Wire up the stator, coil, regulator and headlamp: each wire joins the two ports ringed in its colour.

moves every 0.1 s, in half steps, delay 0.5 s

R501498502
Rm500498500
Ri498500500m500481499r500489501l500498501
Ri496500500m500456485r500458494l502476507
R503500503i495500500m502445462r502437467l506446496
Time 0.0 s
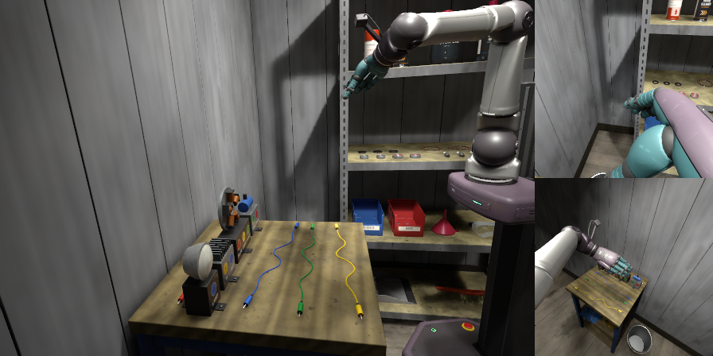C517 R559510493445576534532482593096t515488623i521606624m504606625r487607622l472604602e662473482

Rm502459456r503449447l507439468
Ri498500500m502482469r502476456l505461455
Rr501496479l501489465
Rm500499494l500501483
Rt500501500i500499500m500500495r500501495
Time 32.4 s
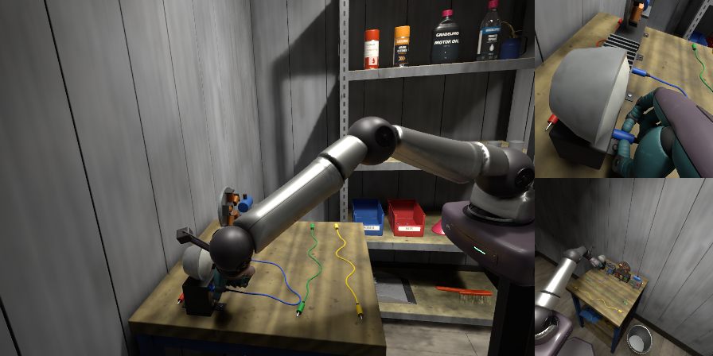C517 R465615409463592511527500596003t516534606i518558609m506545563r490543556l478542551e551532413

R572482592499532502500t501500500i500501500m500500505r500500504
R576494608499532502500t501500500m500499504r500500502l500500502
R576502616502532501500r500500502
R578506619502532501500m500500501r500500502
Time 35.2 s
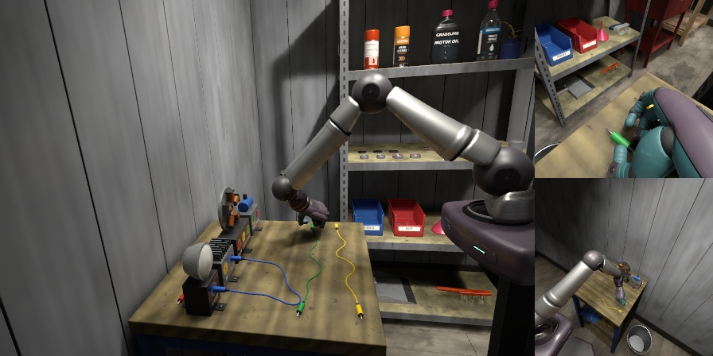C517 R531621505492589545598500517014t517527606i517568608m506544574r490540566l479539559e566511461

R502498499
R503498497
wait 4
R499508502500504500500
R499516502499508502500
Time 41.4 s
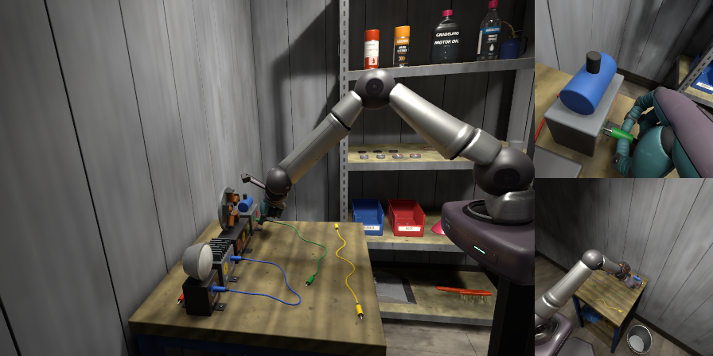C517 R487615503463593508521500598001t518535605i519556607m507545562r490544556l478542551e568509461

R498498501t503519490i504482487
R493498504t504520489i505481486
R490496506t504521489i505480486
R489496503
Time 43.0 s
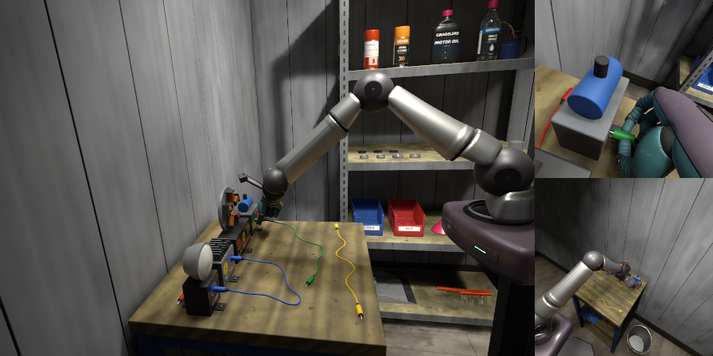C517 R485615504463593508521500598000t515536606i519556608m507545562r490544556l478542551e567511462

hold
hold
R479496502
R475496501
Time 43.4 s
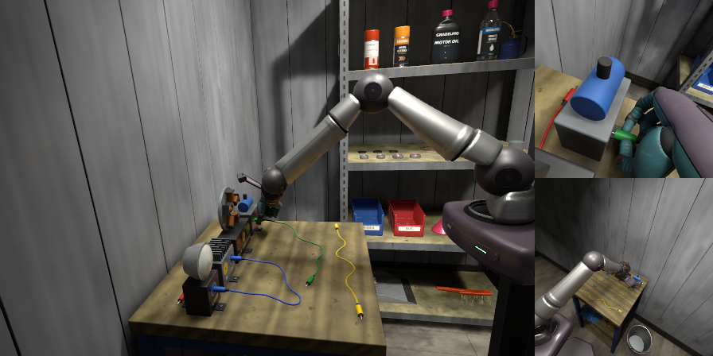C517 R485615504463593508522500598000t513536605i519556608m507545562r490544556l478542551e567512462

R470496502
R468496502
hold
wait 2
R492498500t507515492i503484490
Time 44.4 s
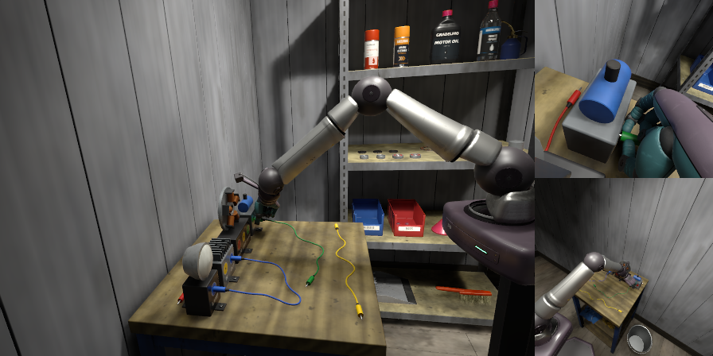C517 R482615504463593508522500598000t511537604i519556608m507545562r490544556l478542551e565514462

R535500495t499499499i500499499
R537496494i500499500
R535498493t507503501i500496500m500498512r500497510l501497509
R524498494t507503502i500496500
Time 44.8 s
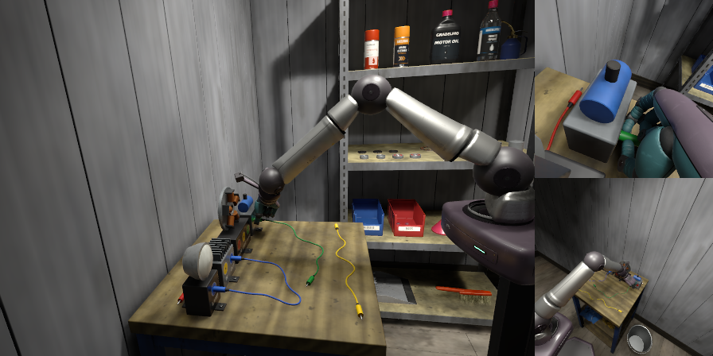C517 R482615504462592508521500598001t511536605i518558608m507545562r490544556l478542551e566512462

Ri501495500
Rt502503501i500495500
R500498500t501503500i500498500
R498498499t501502498i501497498
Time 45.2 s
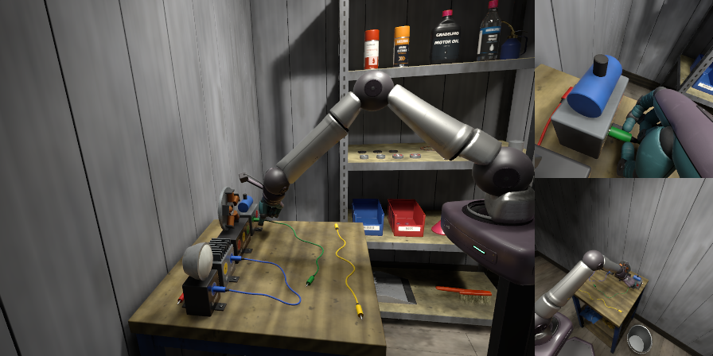C517 R487615503463592508521500598004t510533604i518559607m507545562r490544556l478542551e568510461

R494496500t502511493i503488493m500500498r500500498l500500498
R492496500t503519488i504482487m500500497r500500497
R489496501t504521486i505480485m500500497l501500497
R487496501m500500497r500500497l501501497
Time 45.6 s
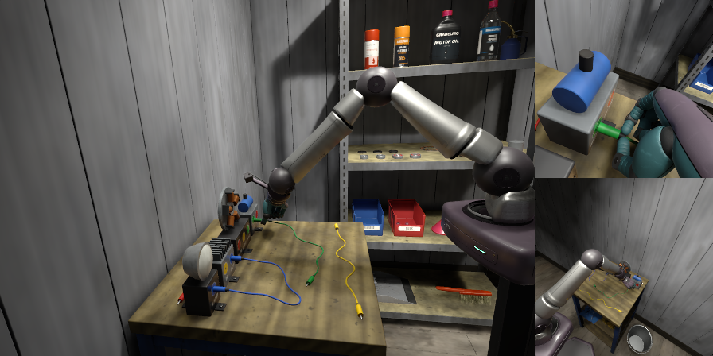C517 R489615503463592508521500598000t517536607i519554608m507543574r490541566l479539560e569508461

R485496502m500500497r500500497
R485494502t504521486i505480485m500500497l500500498
R483494502m500500497r500500497l500500498
R481494503
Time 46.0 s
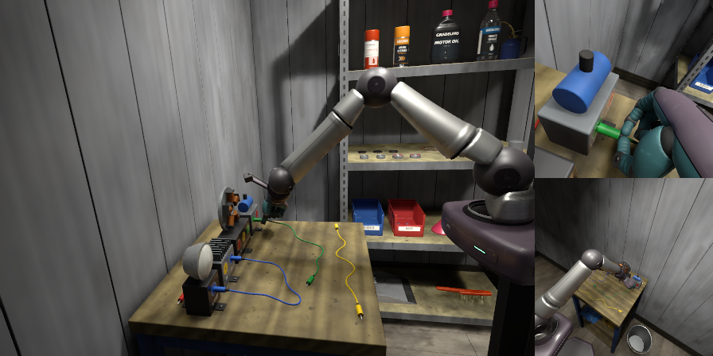C517 R489615503463593508521500598000t517537606i519553608m507543572r490541564l479539558e569508461

R479494502m500500497r500501497l500501498
R477494502
hold
Rm500501498r500501498l500501498
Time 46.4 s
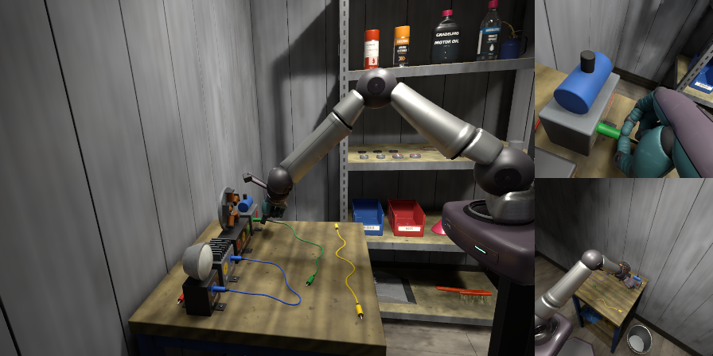C517 R489615503463593508522500598000t517538606i519553608m507543568r490541561l479540555e569509461

hold
hold
R485496502t503519487i504482486l500500501e498500493
R494496500t502510494i502492493m499499504r500498502
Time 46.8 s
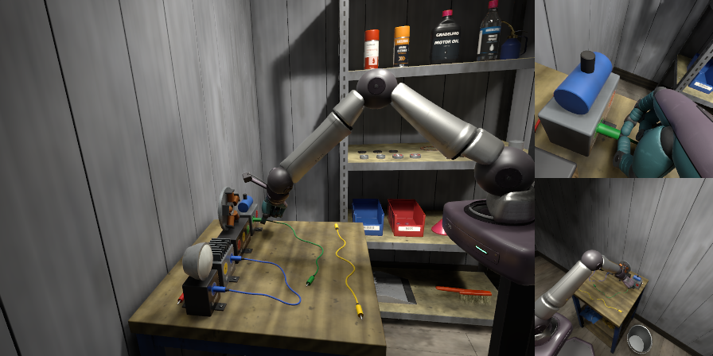C517 R489615503464593508522500598000t517538606i519553608m507543565r490541558l479540553e568509461

R498498499t501498500i500504499m499499509r500499505l501499504
R500498500t501494502i499509500m500499507r500499509l501498507
R498496501t501492503i499509501m500500504
R495498503t500494501i498509502m500500502
R491500504t500498499i500503500m500500502l500500502
R486502505t500506499i501495500m500501503
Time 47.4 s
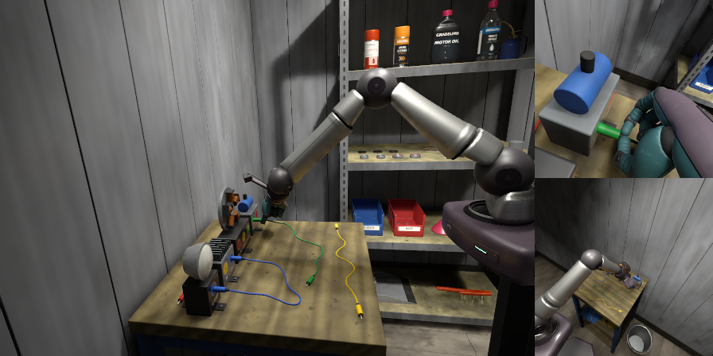C517 R489615503463593508521500598000t517538606i519553607m506544565r490541557l478541552e568509460

R485502502t500505500i501495500
R489500501t500504500i500495500
Rt500498499i500495500
R499496502t500501498i500496498
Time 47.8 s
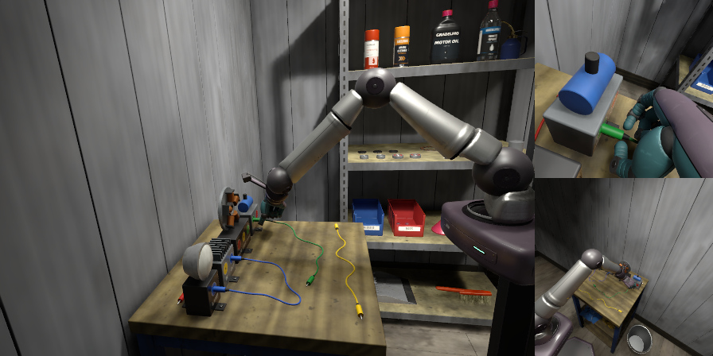C517 R488615503463592508521500598007t518531607i518564608m506543572r490540565l479539559e568508460

Rt502510494i502490494m500500498r500500498l500500498
R502498501t503519489i504484488m500500497r500500497
Rt503520487i504483487m500500497l501500497
R506498500t503520488i504481488m500500497r500500497
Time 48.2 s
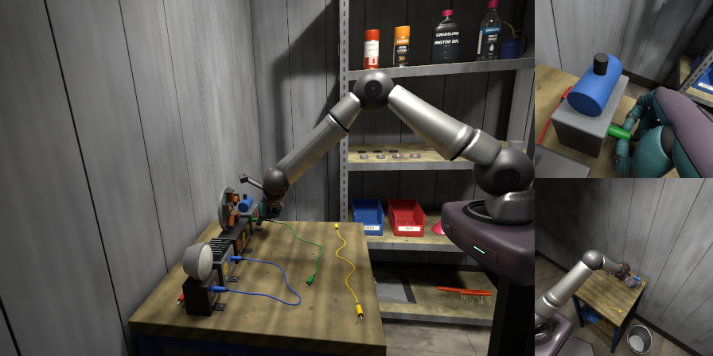C517 R486615503463593508521500598002t517534607i518559608m506544574r490541566l479539560e567510461

Rt503520488m500500497r500500497l501501497
Rm500500497
Rm500500497r500500497l500500498
Ri504481487m500500497l500500498
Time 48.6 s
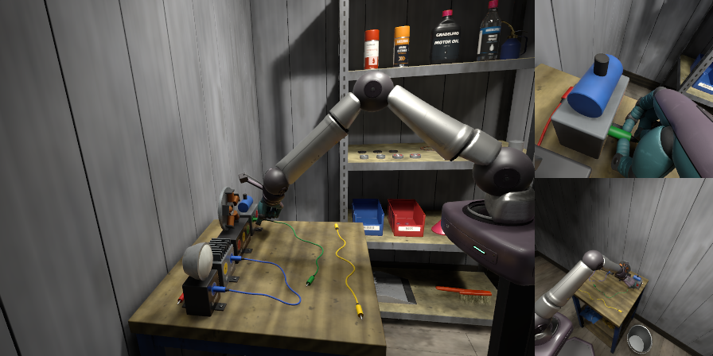C517 R486615504463593508521500598000t517535605i519556607m506544572r490541563l479539558e567510461

Rm500500497r500501497l500500498
hold
Rt501511494i502490494r500500499
R502498501t500500499i500499500m500500502r500499501l500500501
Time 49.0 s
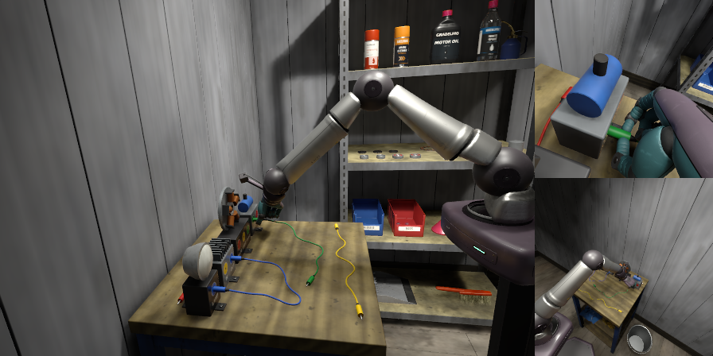C517 R486615504463592508521500598000t518536606i519556607m507544568r490541560l479540555e567510461

Rt500498500i500502500m500500502
R501496498t500496500i499504500r500500501
R504492499500498500500t500499499i500500499
R511482497500494500500t500498500i500502500
R522472489499488502500t500496500i499507500m500500503r500500502l500500502
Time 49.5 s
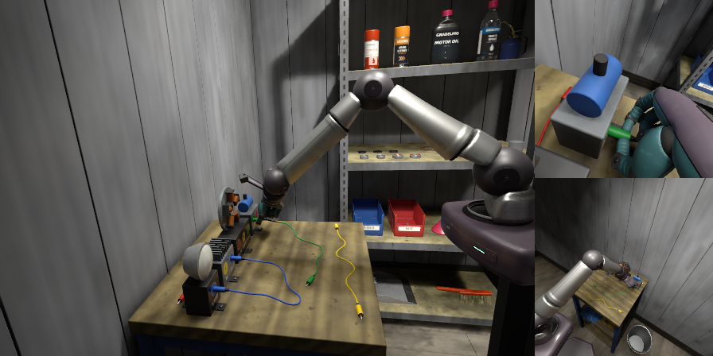C517 R486615504463593508521500598000t518535606i519556608m507544565r491541558l479540553e567510461

R534460476499482502500m500499505r500500504
R544460454499474502500t500496501m500500505
R552464431499466502500m500500504r499500504l500500502
R558478408499460502500
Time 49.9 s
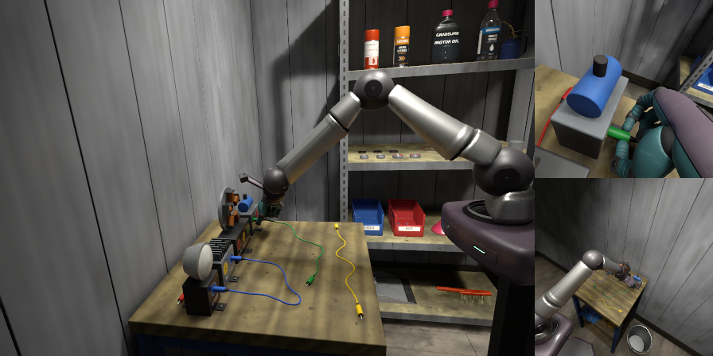C517 R486615504463593508521500598004t518532606i519559608m507544567r491540559l479540554e567510461

R559490390499458504500m500500502l500500502
R558502379499458504500i500501500r500500502l500500502
R557506375499458504500
R557508375499456502500
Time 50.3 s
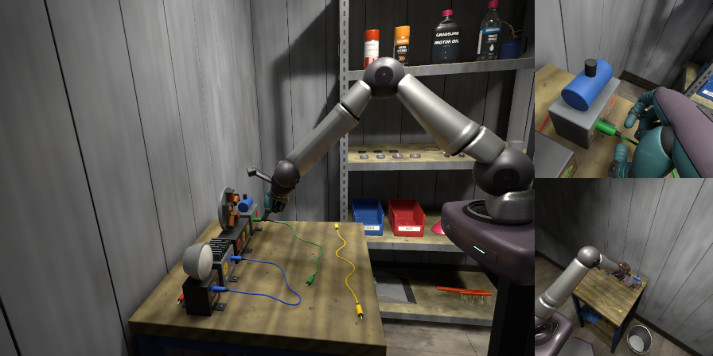C517 R491609499461592504510500600012t518527606i518566608m507544572r491540562l478540556e573503459

R557508375499456502500
R557508375499456504500l501499501
R557508375497456503500
R555510376497456503500
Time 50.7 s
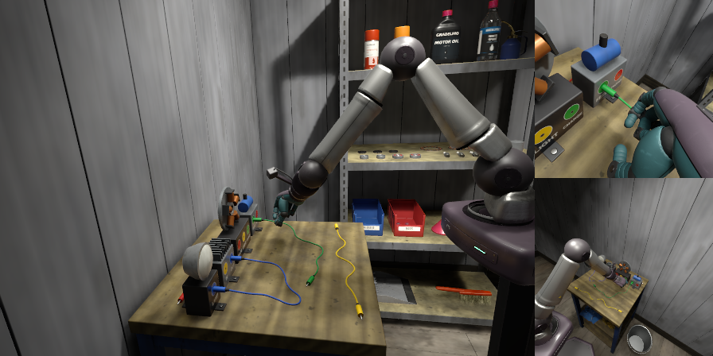C517 R500607481460591494486500599013t518527607i518567608m507544574r490540565l478540558e581493452

R554510378497456503500e513492506
R549516389497456503500e500504515
R541526403497458503500e485516525
R530540429498460501500e469530537
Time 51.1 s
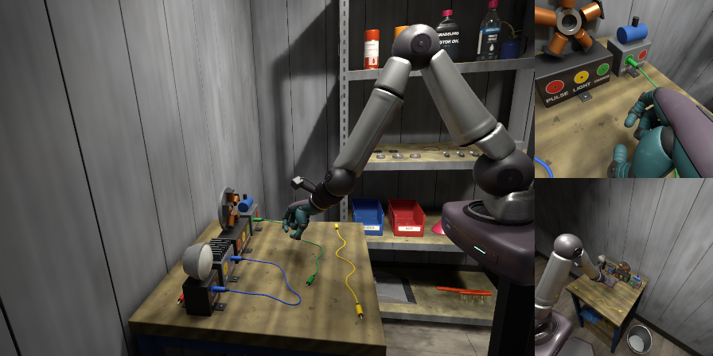C517 R510609459461591484462500592014t518527607i518567608m507544574r490540566l479539559e586487447

R517550453498464501500
R507548473498472501500
R503538488498480501500
R501524496498488501500
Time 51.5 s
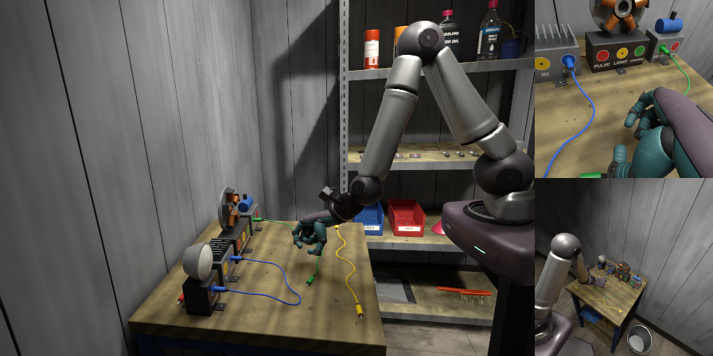C517 R518611439465590474440500580014t518527607i518567608m507544574r490540566l479539560e588486447

R502512501
hold
hold
hold
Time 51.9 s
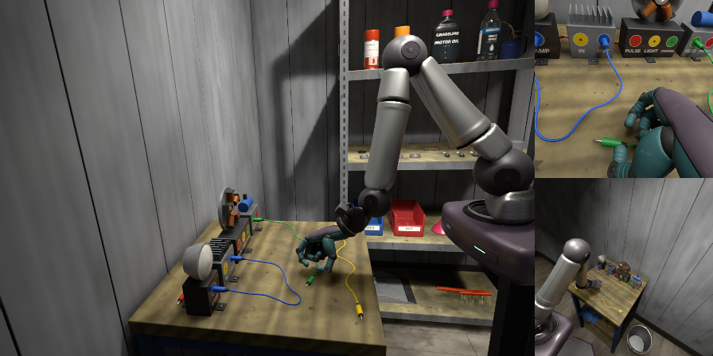C517 R521619430470589466425500567014t518527607i518567608m507544574r490540566l479539560e582492454

hold
hold
hold
R501500502
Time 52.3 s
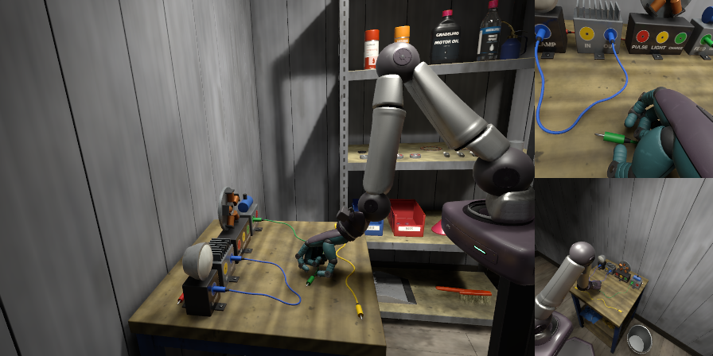C517 R521621430471589465423500564014t518527607i518567608m507544574r490540566l479539560e580495457

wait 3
R502498501
hold
hold
R497506495502500501500
R492514490
R492522490
R495522495t500501500
R501516498t500505498i500496498m500500499r500500499l500500499
R502512501t500505500i500495500m499500500r500499500l500501500
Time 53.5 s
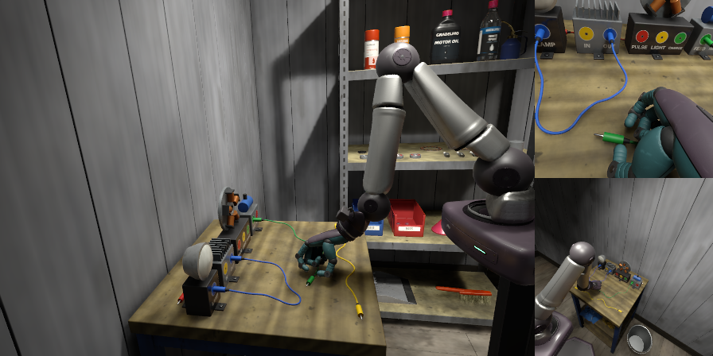C517 R521621430471589465423500564014t518527607i518567608m507544574r490540566l479539560e580495457

R502508501t500504500r500500501l500500501
R500506500i501496501m500500501r500500501l500500501
Ri501495500
R502504501t499502500
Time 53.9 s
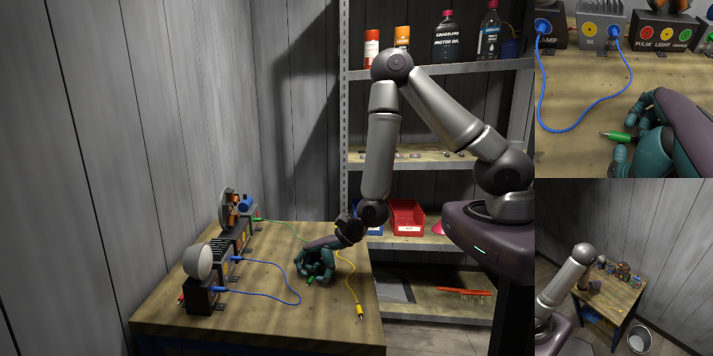C517 R520625429471589465423500564013t518527607i518567608m507544574r490540566l479539560e576498457

Rt499503500i500495500
R502502501i500495500
R501498502t499500500i500499500r500500499
R501494502t500507496i501493495m500500498r500500498l500500498
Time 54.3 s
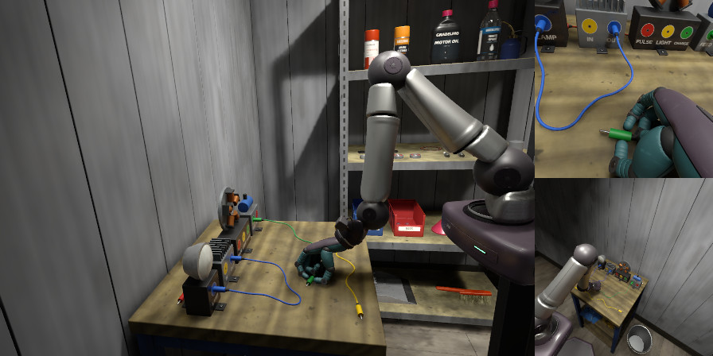C517 R520626429471589465423500564006t518532606i518562608m506543574r490540567l479539560e575500457

R497480510500506500500t502516491i503486490m500500497r500500497l501500497
R490464520500514500500t502518489i503484489m500500497r500500497
R481450538500526500500t501513493i502489494m500500497r500500497l501501497
R472444557500536500500t500507497i501493497m500500497r500500497
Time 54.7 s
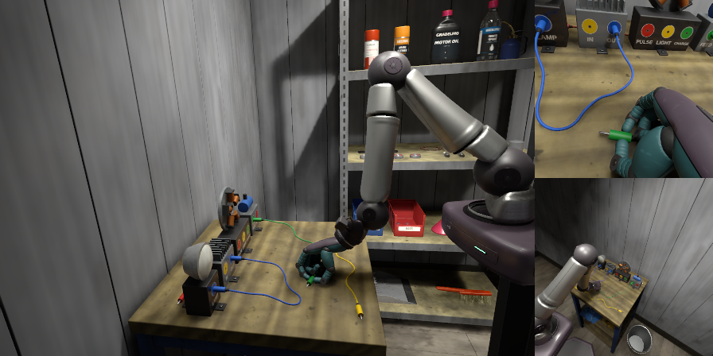C517 R519626429471589465423499564002t518533606i518557608m506544574r490540567l479539560e575500457

R461446576500544500500m500500497r500500497l500500498
R454454591500552500500t501507496m500500497r500500497l500500498
R449466604500556500500t502509495i501491496m500500497l500500498e505488472
R445476609500558500500t502511494i501490495m500500497r500501497l500501498e491502481
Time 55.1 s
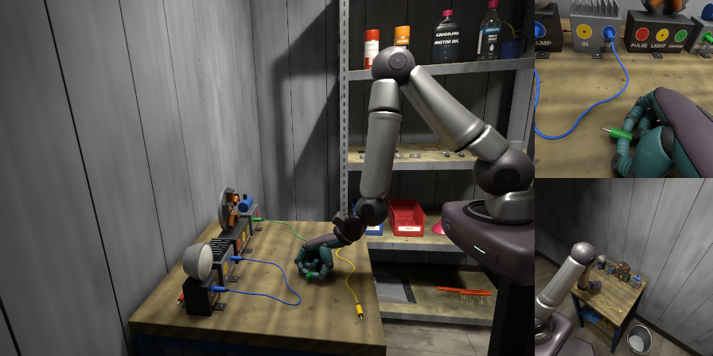C517 R518623431470589467426500567000t518535605i520556606m506544571r490540563l479539557e577497456

R444482613500558500500m500500497l500501498e480512488
R444484613500558500500m500500497l500501498e472520495
R444486613500560500500m500501498r500501498e467528506
R445490609500558500500l500501499
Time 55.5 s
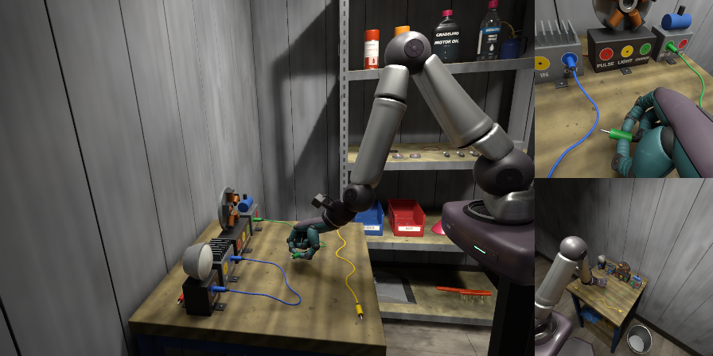C517 R512614444462589475445500584000t518535606i519556607m506544568r490540560l479540554e582490450

R448498600502556501500t501510495i502491496m500501499r499501499
R453508582502552501500r499502499
R459520559500544500500
R469526539500536500500
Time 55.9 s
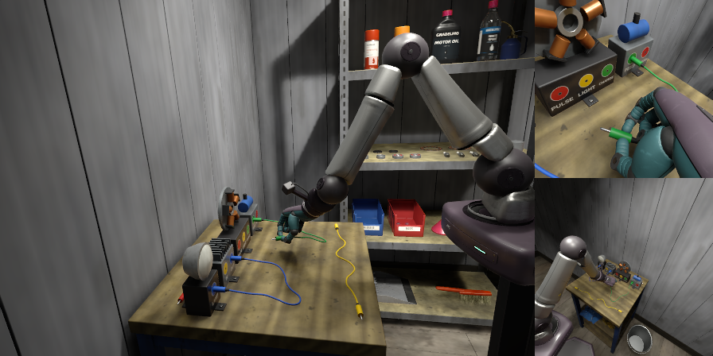C517 R502611463456589489476500597000t518535606i519556607m506544564r490541557l478541552e580491447

R478526521500526500500
R487520509500516500500
hold
hold
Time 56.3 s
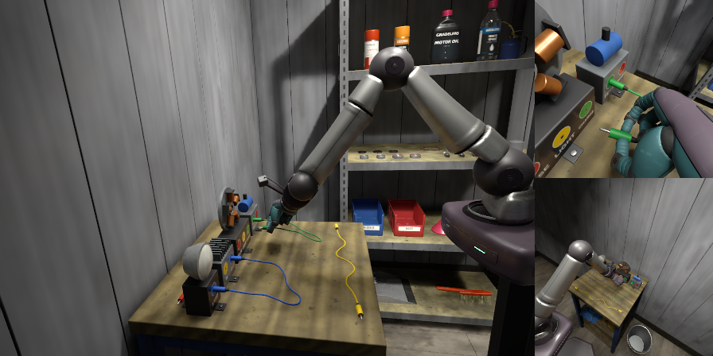C517 R492611480455589504508500600001t518535606i520556608m506545563r490542556l478542551e574498450

hold
hold
R496498501499504496500
R492496500499508489500
